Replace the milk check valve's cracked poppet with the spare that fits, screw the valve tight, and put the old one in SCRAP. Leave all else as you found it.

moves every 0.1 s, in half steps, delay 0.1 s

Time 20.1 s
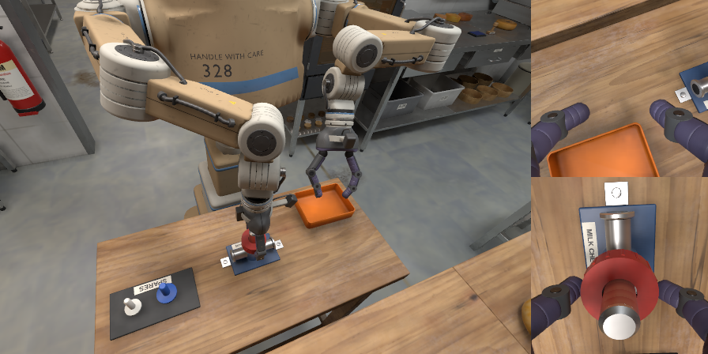C548 R503637326500600500528500404054t500465646i500535647e455550343 L547613345502582442400500497047t500532646i500468647e594550400

Rt500523493i500466489
Rt500533488i500454480
R497498504500494500500t500531489i500457482
R499496503500454500500t500530490i500458483
R498496501500408500500t500528491i500459484e506478504
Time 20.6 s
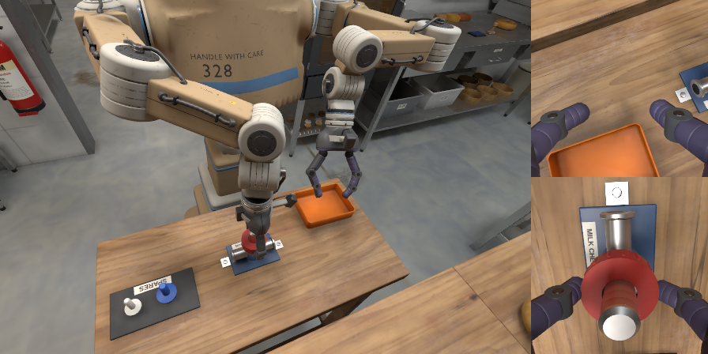C548 R503637326500600500540501408051t500466645i500534646e455549343 L547613345502582442400500497047t500532646i500468647e594550400

R498496501499384498500i500460485
R497496504500378500500t500527492i500462486
R499496503500376500500
R499496503500378500500t500526492
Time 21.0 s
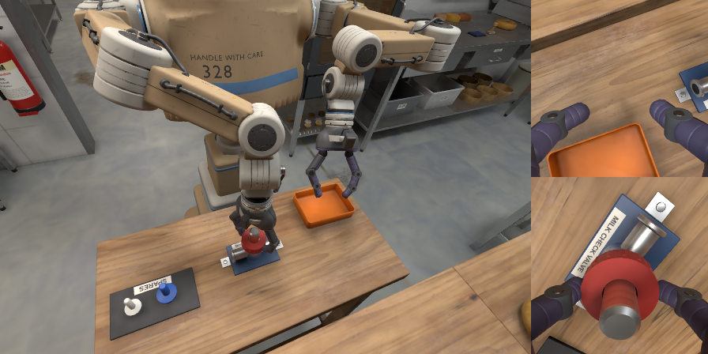C548 R503637326500600500592500462051t500466645i500534646e456544344 L547613345502582442400500497047t500532646i500468647e594550400

R497496504500380500500i500463487
R497496504500378500500
R497496504500378500500e507492505
R497496504500378500500e505502502
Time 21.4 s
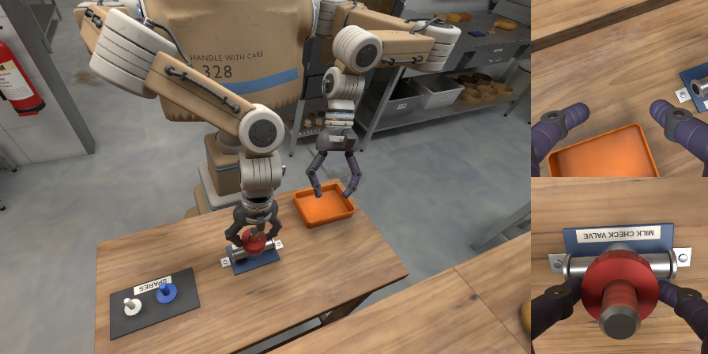C548 R503637326500600500582500557051t500466645i500534646e457540345 L547613345502582442400500497047t500532646i500468647e594550400

R496496502500378500500e505504502
R496496502500378500500e503504501
R497496504500376500500e503504501
R496496502500380500500e503504501
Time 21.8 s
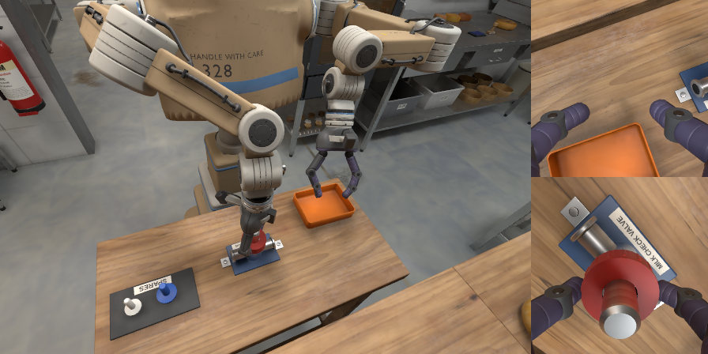C548 R503637326500600500517500599051t500466645i500534646e457540345 L547613345502582442400500497047t500532646i500468647e594550400

R496496502500376500500e503504501
R496496502500378500500e503504501
R496496502500380500500e503502501
R496496502500376500500e503502501
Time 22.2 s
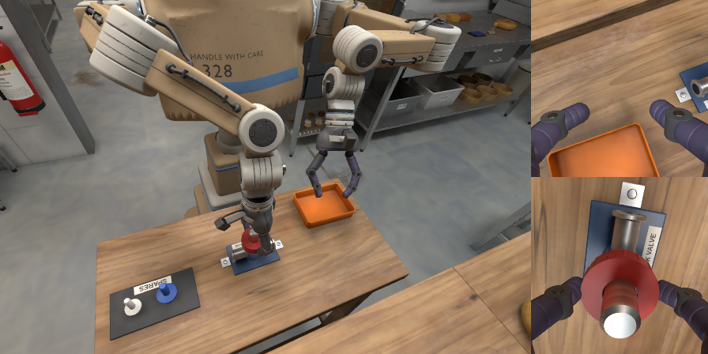C548 R503637326500600500433500575051t500466645i500534646e457540345 L547613345502582442400500497047t500532646i500468647e594550400

R496496502500378500500e503504501
R496496502500378500500e504500503
R496496502500378500500e504500503
R496496502500378500500e503502501
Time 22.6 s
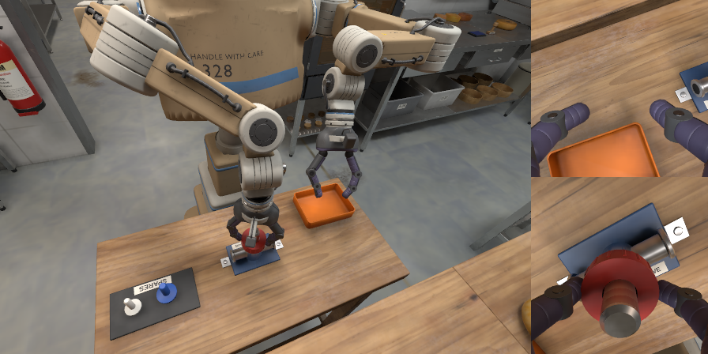C548 R503637326500600500400500494051t500466645i500534646e457540346 L547613345502582442400500497047t500532646i500468647e594550400

R496496502500380500500e502508499
R496496502500376500500e502508499
R496496502500376500500
R498496501500378500500
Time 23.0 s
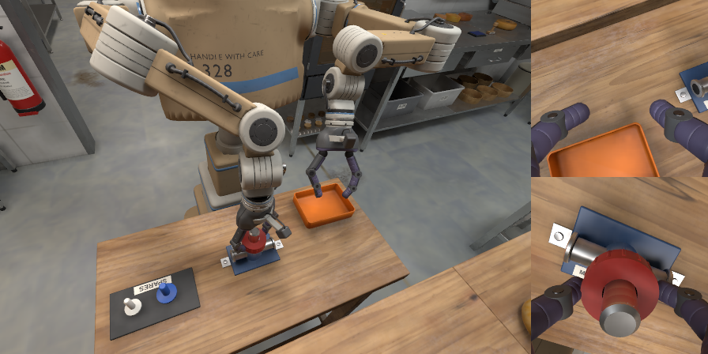C548 R503636326500600500452500412051t500466645i500534646e457540346 L547613345502582442400500497047t500532646i500468647e594550400

R498496501500386500500
R498496501500392500500e516474519
R498496501500418500500t500513497i500480495
R498494501500460500500t500500499i500499500
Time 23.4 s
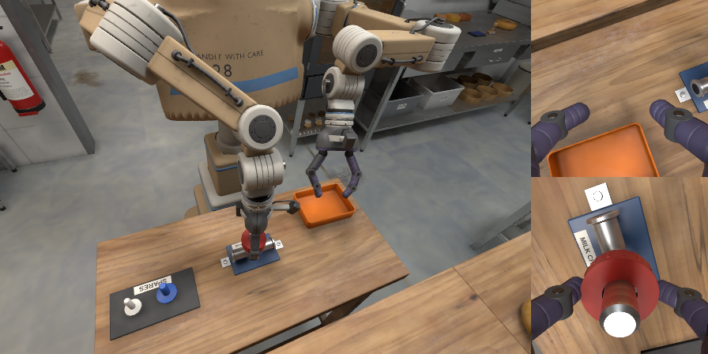C548 R503636326499600500524500403051t500466645i500534646e460534349 L547613345502582442400500497047t500532646i500468647e594550400

R496492502t500498500i500502500
Rt500497500i500504500
Rt500496500i500505500
Rt500495500
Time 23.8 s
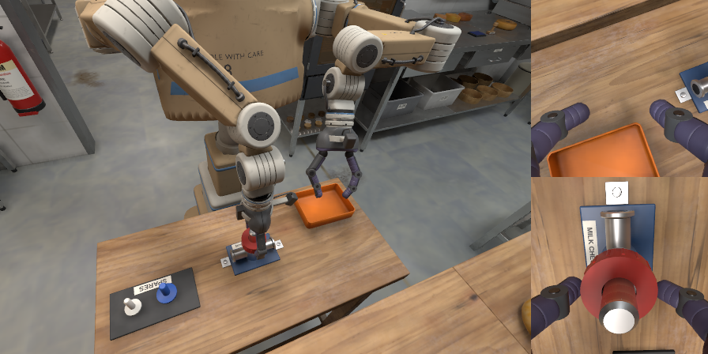C548 R503636326499600500529500404058t500463645i500537646e460533350 L547613345502582442400500497047t500532646i500468647e594550400

Rt500497500
R499498503500526500500
R499498503499572498500
R498498501499606498500
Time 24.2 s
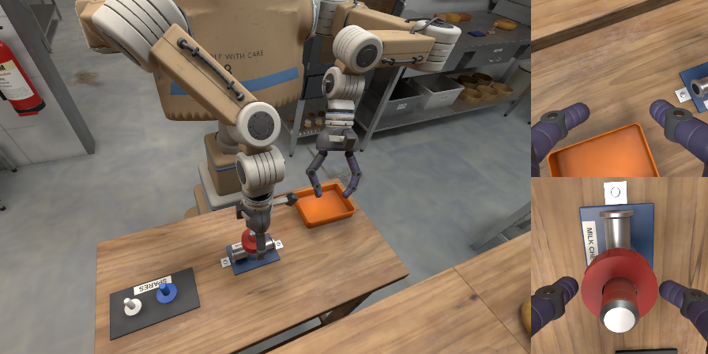C548 R503636326500600500506500400064t500459645i500540646e459534349 L547613345502582442400500497047t500532646i500468647e594550400

R496498502500618500500e488540479
R496498502500620500500
R495498503500620500500
R496498502500618500500
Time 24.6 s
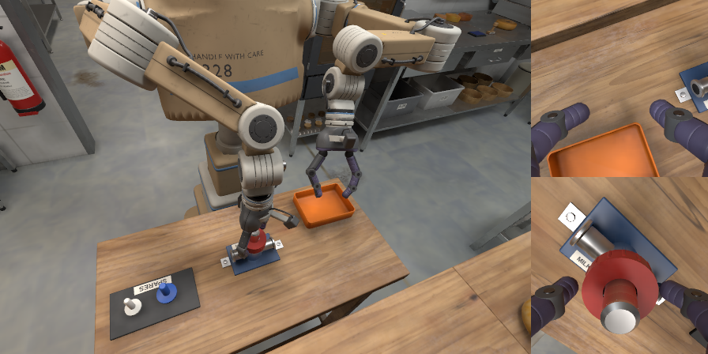C548 R503636326500600500435500424064t500459645i500540646e456540345 L547613345502582442400500497047t500532646i500468647e594550400

R497498504500616500500
R497498504500618500500
R496498502498618501500
R498498501498618501500e504516498
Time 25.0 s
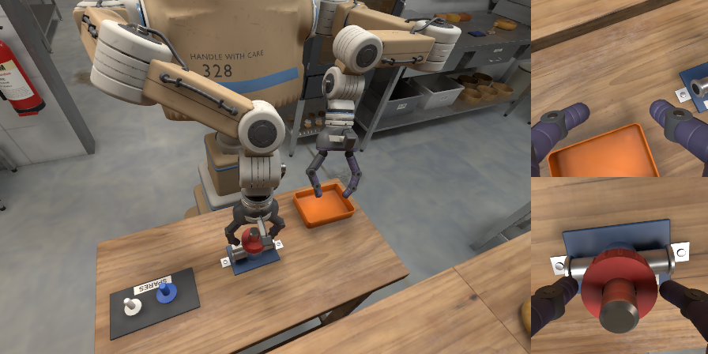C548 R503636326500600500400500501064t500459645i500540646e455546343 L547613345502582442400500497047t500532646i500468647e594550400

R497498504500618500500
R497496504500616500500e506502504
R496498502500618500500e506500504
R499496503500618500500e505500502
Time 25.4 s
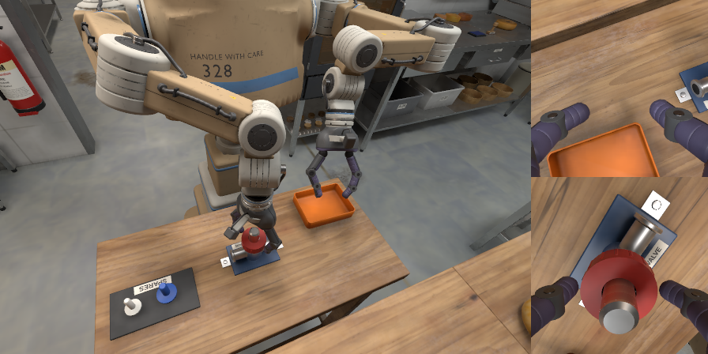C548 R503636326500600500446500584064t500459645i500540646e455546343 L547613345502582442400500497047t500532646i500468647e594550400

R497498504500618500500e506504504
R497498504500618500500e503502501
R497498504500616500500e503500501
R496498502500620500500e506502504
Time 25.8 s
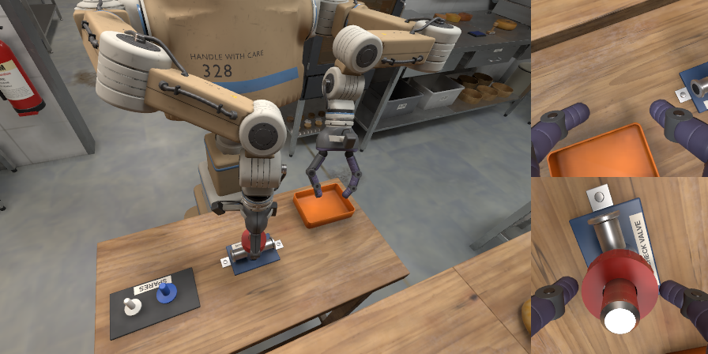C548 R503636326500600500529500596064t500459645i500540646e455547343 L547613345502582442400500497047t500532646i500468647e594550400

R498496501500620500500e505504502
R497496504500620500500e503502501
R497498504500620500500e503500501
R496496502500618500500
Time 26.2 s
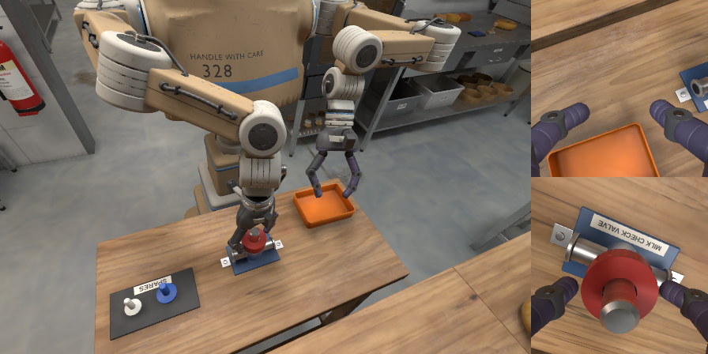C548 R503636326500600500587500549064t500459645i500540646e455546343 L547613345502582442400500497047t500532646i500468647e594550400

R496498502500620500500e503506501
R496500502500618500500e506500504
R499496503498620501500e504496500
R497496504498618501500
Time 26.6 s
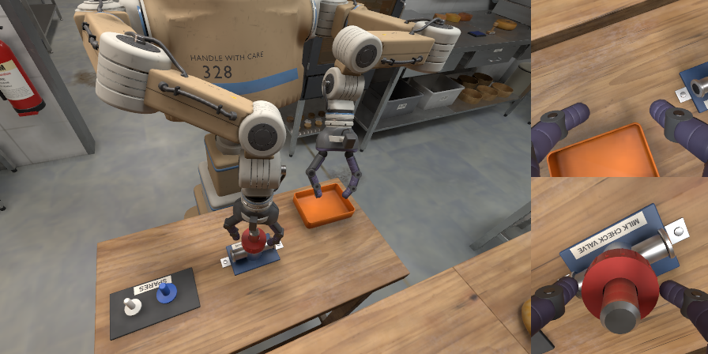C548 R503635326500600500593500464064t500459645i500540646e455546343 L547613345502582442400500497047t500532646i500468647e594550400

R495500504500618500500e503508501
R496496502499618498500
R498496501499612498500
R496498502500592500500t500505500i500495500e504534498
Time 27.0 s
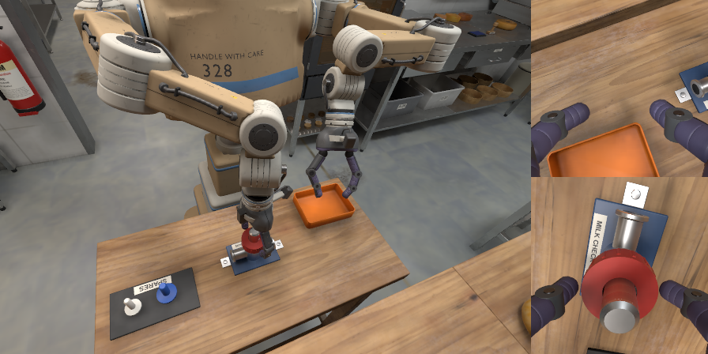C548 R503636326500600500533500406064t500459645i500540646e455549343 L547613345502582442400500497047t500532646i500468647e594550400

R496500502500550500500
R495502504i500495500
Rt500504500i500495500
Rt500499500i500495500
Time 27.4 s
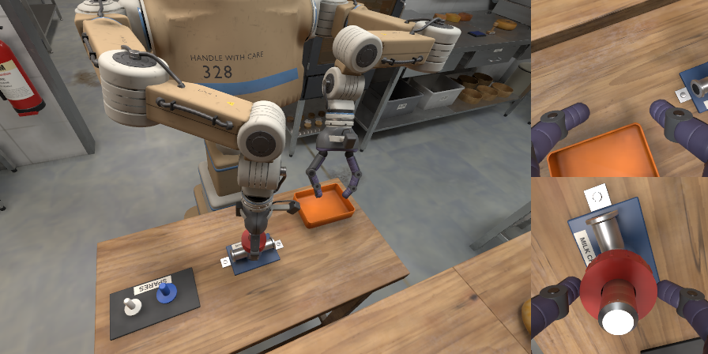C548 R503636326500600500502500400056t500463645i500536646e454552342 L547613345502582442400500497047t500532646i500468647e594550400

Rt500508499i500487498
Rt500520495i500470491
R499498503500482500500t500532490i500456482
R497498504500438500500i500457482e507480505
R497496504500400500500
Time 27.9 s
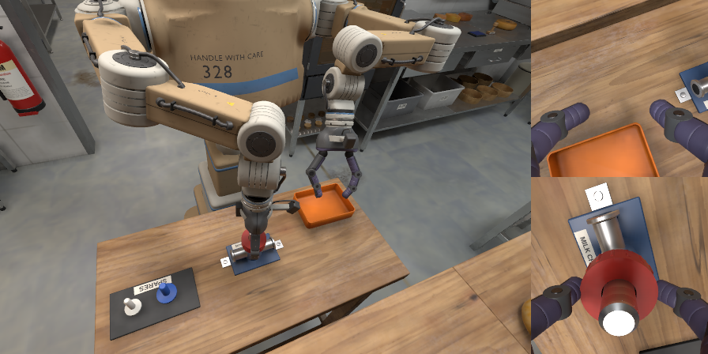C548 R503636326500600500521500402050t500466645i500533646e455550343 L547613345502582442400500497047t500532646i500468647e594550400

R497496504500382500500t500528492i500460485
R496496502500380500500t500526492i500462486
R496496502500380500500t500525493i500464487
R497496504500382500500t500524493
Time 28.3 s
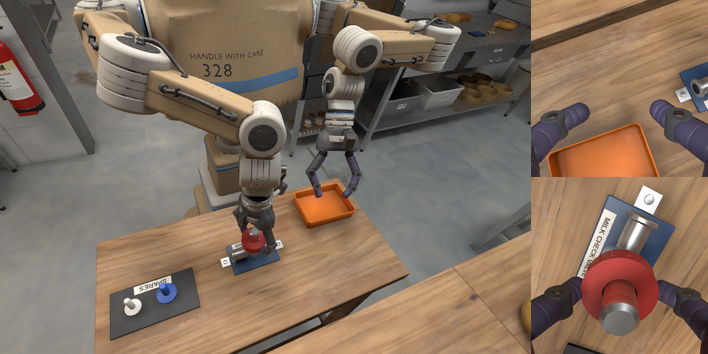C548 R503636326500600500583500444050t500466645i500533646e455546343 L547613345502582442400500497047t500532646i500468647e594550400

R497496504500382500500i500465488
R496496502500384500500
R496496502500380500500
R497496504500380500500t500523494i500466489
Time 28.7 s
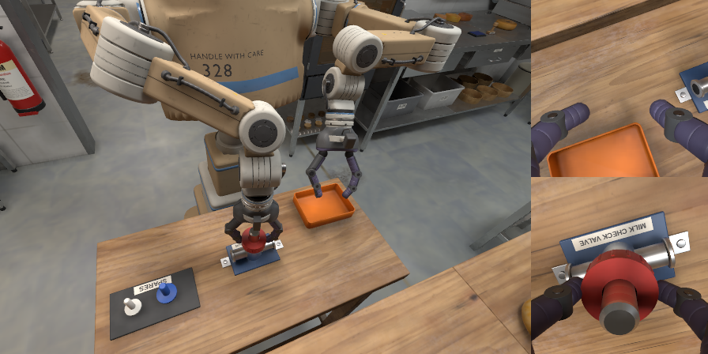C548 R503636326500600500596500527050t500466645i500533646e456541345 L547613345502582442400500497047t500532646i500468647e594550400

R496496502500382500500e508492507
R496496502500380500500e506502504
R496496502500380500500e505506502
R496496502500380500500e506500504
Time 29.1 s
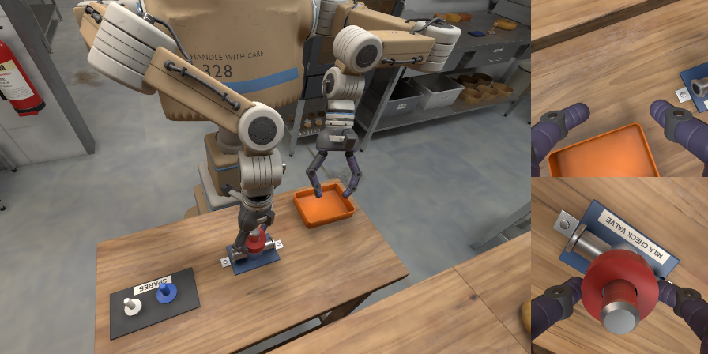C548 R503636326500600500541500591051t500466645i500533646e456540345 L547613345502582442400500497047t500532646i500468647e594550400

R496496502500380500500e506500504
R496496502500384500500e503504501
R496496502500384500500e503504501
R496494502500378500500e503504501
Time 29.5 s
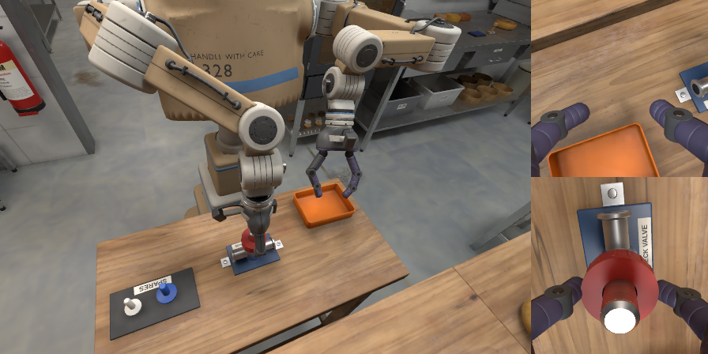C548 R503636326500600500457499590051t500466645i500533646e457540345 L547613345502582442400500497047t500532646i500468647e594550400

R496494502500378500500e503502501
R496496502500380500500e503502501
R496494502499382498500e503502501
R496494502499382498500e503502501
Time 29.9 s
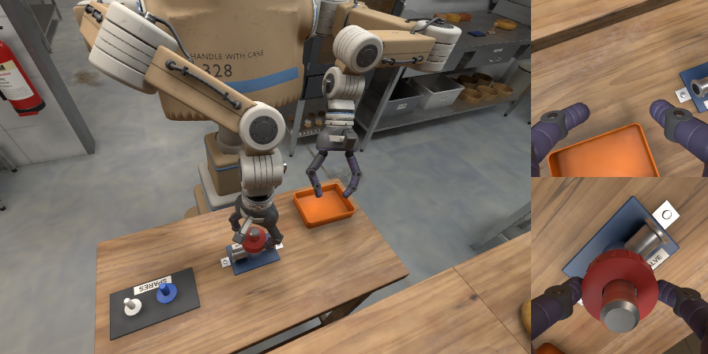C548 R503636326500600500403499524051t500466645i500533646e456540345 L547613345502582442400500497047t500532646i500468647e594550400

R496494502500382500500e504500503
R496494502500382500500e506500504
R496494502500382500500e504498503
R496494502500382500500e504500503
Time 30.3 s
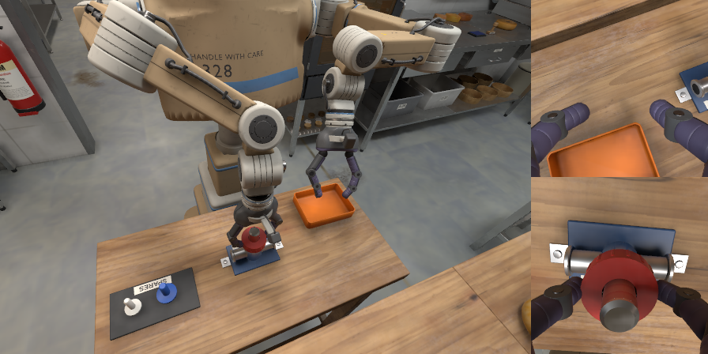C548 R503635326500600500419500441051t500466646i500533646e457539346 L547613345502582442400500497047t500532646i500468647e594550400

R498494501500380500500t500522494i500467489
R498494501500384500500
R497494504500390500500
R499494503500400500500e517470523
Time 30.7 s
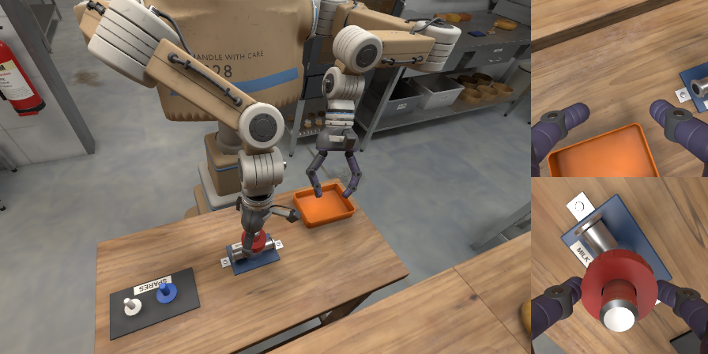C548 R503635326499600500502500400051t500466646i500533646e458535348 L547613345502582442400500497047t500532646i500468647e594550400

R498498501500438500500
R496496502
hold
hold
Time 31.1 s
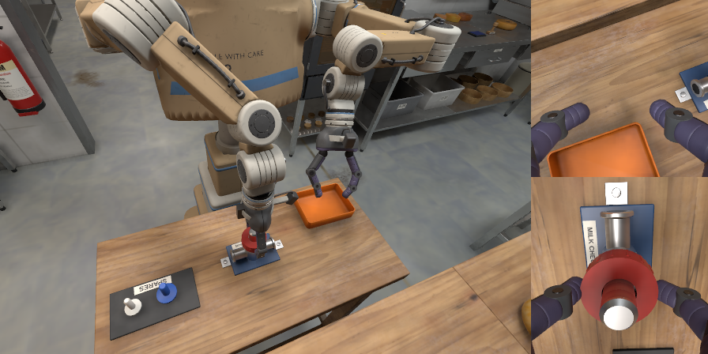C548 R503635326499600499529500404051t500466646i500533646e460532350 L547613345502582442400500497047t500532646i500468647e594550400

R497502504t500517496i500475493
Rt500506499i500491499
Rt500499500i500501500
R496498502t500497500i500503500
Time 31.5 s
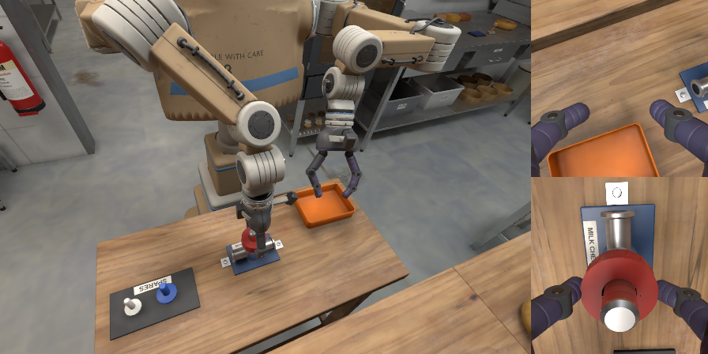C548 R503635326499600500529500404052t500465646i500534647e460533350 L547613345502582442400500497047t500532646i500468647e594550400

Rt500496500i500504500
hold
Ri500503500
R498496501
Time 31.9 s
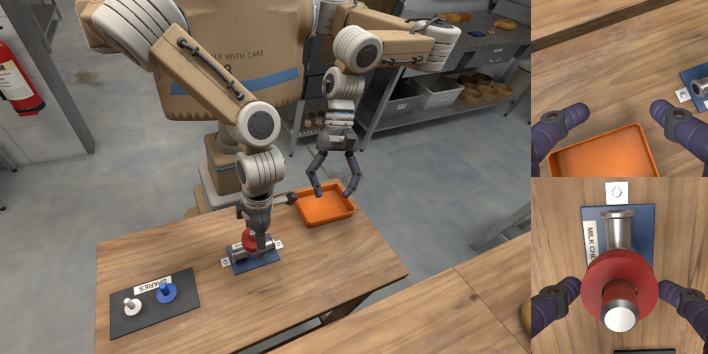C548 R503635326499600500529500404060t500461646i500538647e460533350 L547613345502582442400500497047t500532646i500468647e594550400

R499484503500508500500i500501500
R497472504500516500500
R496466502500520500500
R496468502500518500500
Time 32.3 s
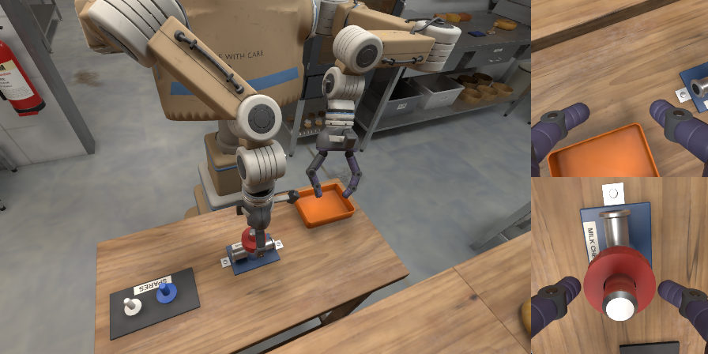C548 R503631326499600500520500402061t500461646i500539647e459530350 L547613345502582442400500497047t500532646i500468647e594550400

R498480501500512500500
hold
hold
Rt500505500i500495500
hold
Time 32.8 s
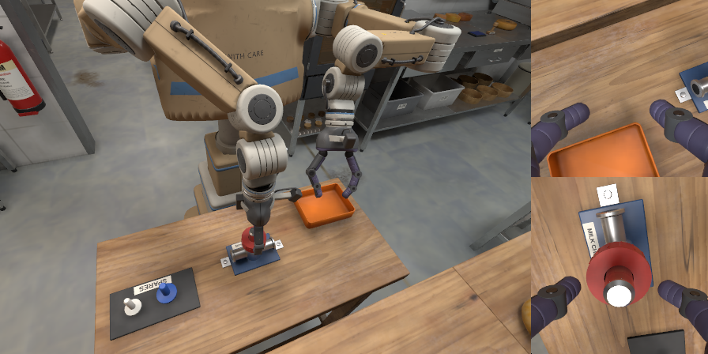C548 R503629326499600500514500401060t500462646i500538647e458529350 L547613345502582442400500497047t500532646i500468647e594550400

Ri500495500
Rt500505500i500495500
Ri500495500
Rt500504500i500495500
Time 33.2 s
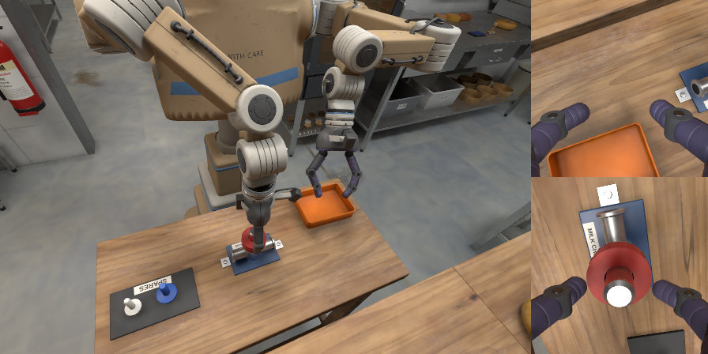C548 R503629326499600500514500401047t500468646i500532647e458529350 L547613345502582442400500497047t500532646i500468647e594550400

Rt500504500i500495500
Rt500504500i500495500
Rt500504500i500495500
Rt500504500i500495500
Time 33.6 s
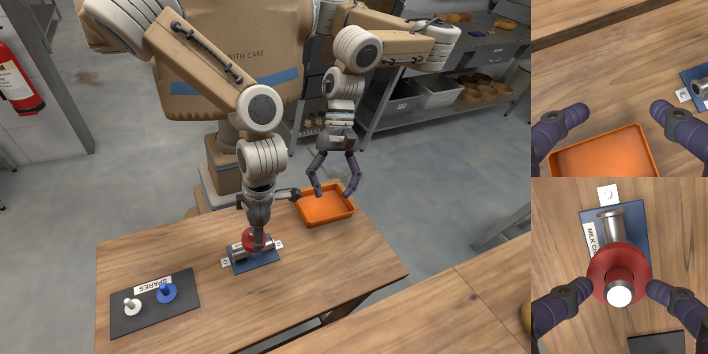C548 R503629326499600500514500401038t500472646i500527647e458529350 L547613345502582442400500497047t500532646i500468647e594550400

Rt500504500i500495500
Rt500504500i500495500
Rt500504500i500495500
Rt500504500i500495500
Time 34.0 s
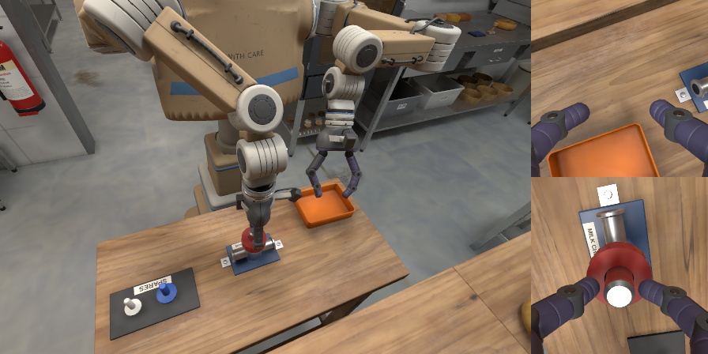C548 R503629326499600500514500401027t500478646i500521647e458529350 L547613345502582442400500497047t500532646i500468647e594550400

Rt500504501i500495500
Rt500504501i500494500
Rt500501500i500498499
Rt500504498i500492497
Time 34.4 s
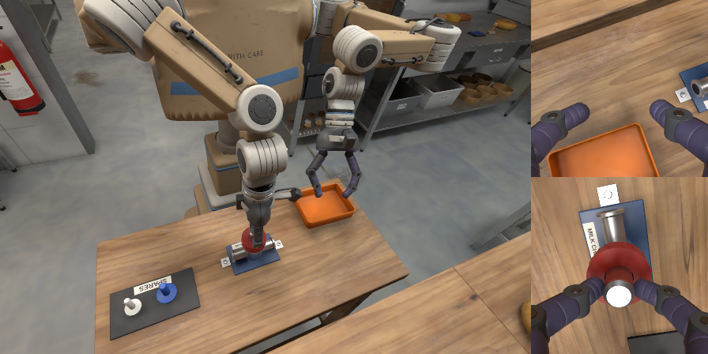C548 R503629326499600500514500401021t500481647i500518647e458529350 L547613345502582442400500497047t500532646i500468647e594550400

Rt500508496i500487494
Rt500511495i500483493
R496492502499502498500i500485494
R497478504499506498500t500511496i500484494
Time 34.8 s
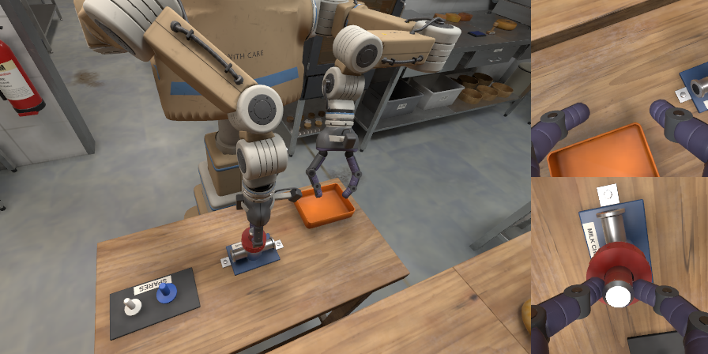C548 R503629326499600500514500401018t500482645i500516646e458529350 L547613345502582442400500497047t500532646i500468647e594550400

R497460504500512500500
R496438502500518500500
R496424502500522500500
R487432506500522500500
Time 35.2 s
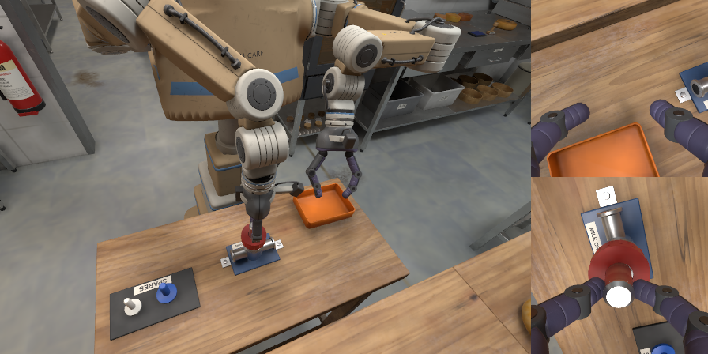C548 R503619326500600499504499400018t500482645i500516646e456522352 L547613345502582442400500497047t500532646i500468647e594550400

R476448509500522500500
R454472515500522500500
R433490523502524499500e445474486
R414500530503526501500
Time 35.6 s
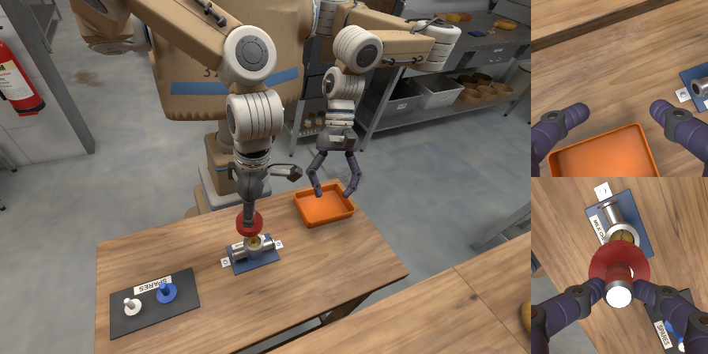C548 R496611328500600499487499401018t500482645i500516646e446515351 L547613345502582442400500497047t500532646i500468647e594550400

R407506533501526502500e421492473
R409520532500526500500e420512467
R423538528500522500500e434532463
R443560520501516502500e461552461
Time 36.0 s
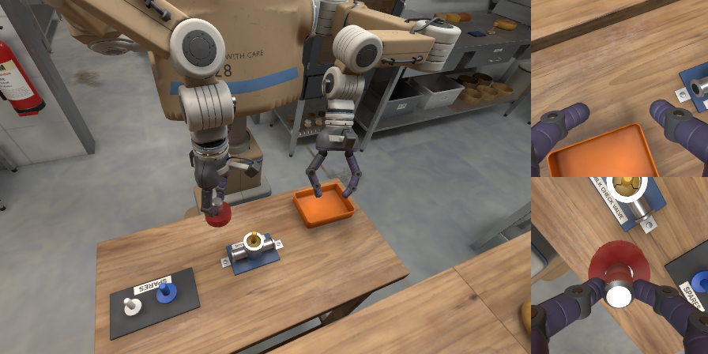C548 R478614335500600499469500405018t500482645i500516646e429516345 L547613345502582442400500497047t500532646i500468647e594550400

R468576511501510502500e489562463
R486588507e502578463
R495590504
R497572504
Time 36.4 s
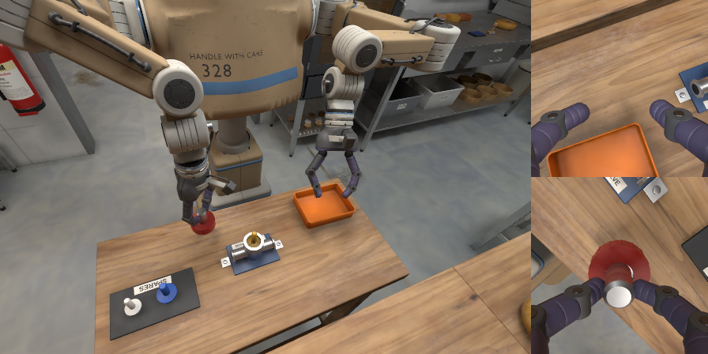C548 R471634337499600500463500407018t500482645i500516646e428531338 L547613345502582442400500497047t500532646i500468647e594550400

R500554504
R500536504
R499526503
R498512501
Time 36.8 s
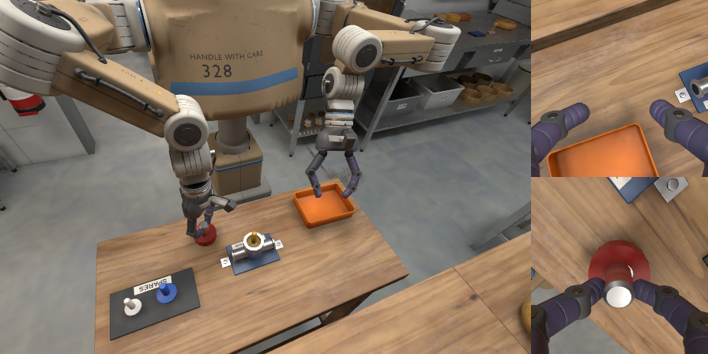C548 R471644337499600500463500407018t500482645i500516646e430538336 L547613345502582442400500497047t500532646i500468647e594550400

hold
hold
hold
hold
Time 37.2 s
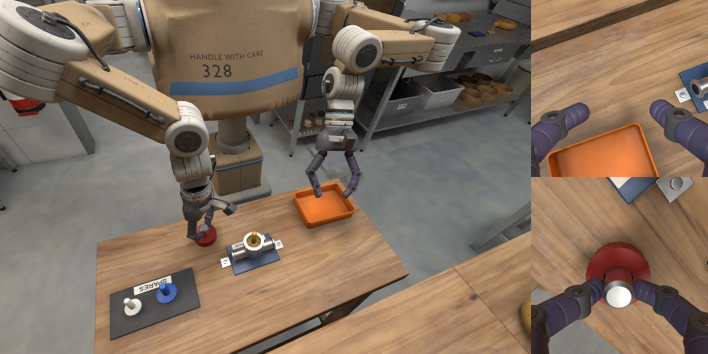C548 R471645337500600500463500407018t500482645i500516646e430538336 L547613345502582442400500497047t500532646i500468647e594550400

hold
R501496502
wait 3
Rt500505498i500492497
Rt500501500i500499500
Rt500498500i500502500
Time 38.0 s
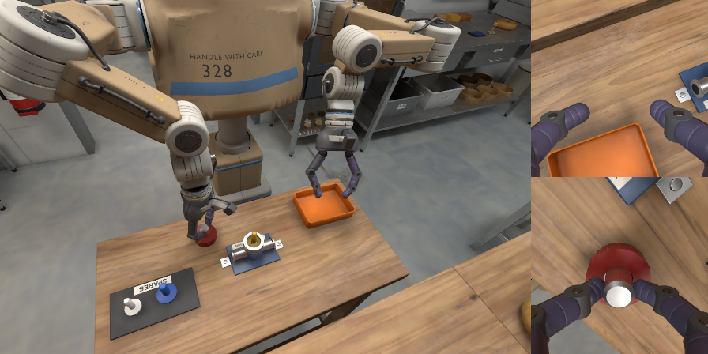C548 R472644337500600500463500407019t500481646i500517646e431538336 L547613345502582442400500497047t500532646i500468647e594550400

Rt500496500i500504500
Rt500491500i500509500
Ri500509500
Rt500495500
